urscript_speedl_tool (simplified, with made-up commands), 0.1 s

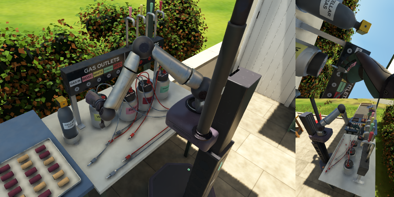R -257 705 906, 8 24 97, -99 -10 10, 10, tips 15 34 124, 24 60 126, 7 58 125, -10 42 56, -22 42 51. Base. Camera 993, 3 62 78, 100 -5 0

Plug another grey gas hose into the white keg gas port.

speedl(in_tool([0.051, 0.083, 0.119, -0.18, -0.26, -0.02]), a=5)
rq_move(254)
set_thumb([0.000, 0.000, 0.000])
set_index([0.000, 0.000, 0.000])
set_middle([0.000, 0.000, 0.000])
set_ring([0.000, 0.000, 0.000])
set_little([0.000, 0.000, 0.000])
set_base([0.000, 0.000, 0.00])
